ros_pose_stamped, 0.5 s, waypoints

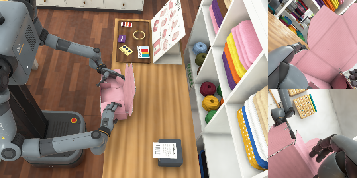R 506 -137 894, 49 60 -63, -9 76 65, 62, tips 17 8 124, 27 87 124, 6 87 124, -16 86 121. L 479 56 864, 9 -99 -8, -100 -9 -3, 96, tips 17 37 106, 32 -129 106, 6 -132 107, -21 -131 104. Base. Camera 552 -704 1991, 4 55 -83, 100 1 5
right_pose: {position: {x: 0.5056, y: -0.1366, z: 0.8944}, orientation: {x: 0.045, y: 0.903, z: 0.345, w: 0.252}}
right_gripper: {position: 0.0624}
right_thumb: {thumb_x: 0.0169, thumb_y: 0.0079, thumb_z: 0.1237}
right_index: {index_x: 0.0272, index_y: 0.0865, index_z: 0.1241}
right_middle: {middle_x: 0.0056, middle_y: 0.0870, middle_z: 0.1245}
right_ring: {ring_x: -0.0161, ring_y: 0.0862, ring_z: 0.1211}
left_pose: {position: {x: 0.4790, y: 0.0562, z: 0.8640}, orientation: {x: 0.535, y: -0.504, z: 0.508, w: 0.450}}
left_gripper: {position: 0.0960}
left_thumb: {thumb_x: 0.0169, thumb_y: 0.0372, thumb_z: 0.1060}
left_index: {index_x: 0.0318, index_y: -0.1291, index_z: 0.1060}
left_middle: {middle_x: 0.0056, middle_y: -0.1315, middle_z: 0.1071}
left_ring: {ring_x: -0.0206, ring_y: -0.1313, ring_z: 0.1037}
base: {forward: 0.0000, left: 0.0000, turn_left: 0.000}

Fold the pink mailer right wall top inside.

right_pose: {position: {x: 0.5132, y: -0.1241, z: 0.8698}, orientation: {x: -0.028, y: 0.966, z: 0.145, w: 0.210}}
right_gripper: {position: 0.0444}
right_thumb: {thumb_x: 0.0168, thumb_y: 0.0178, thumb_z: 0.1232}
right_index: {index_x: 0.0263, index_y: 0.0778, index_z: 0.1248}
right_middle: {middle_x: 0.0056, middle_y: 0.0798, middle_z: 0.1243}
right_ring: {ring_x: -0.0157, ring_y: 0.0778, ring_z: 0.1211}
left_pose: {position: {x: 0.4793, y: 0.0539, z: 0.8561}, orientation: {x: 0.520, y: -0.491, z: 0.521, w: 0.466}}
left_thumb: {thumb_x: 0.0148, thumb_y: 0.0352, thumb_z: 0.1079}
left_index: {index_x: 0.0318, index_y: -0.1291, index_z: 0.1072}
left_middle: {middle_x: 0.0056, middle_y: -0.1316, middle_z: 0.1070}
left_ring: {ring_x: -0.0205, ring_y: -0.1297, ring_z: 0.1041}
base: {forward: 0.0000, left: 0.0000, turn_left: -0.001}
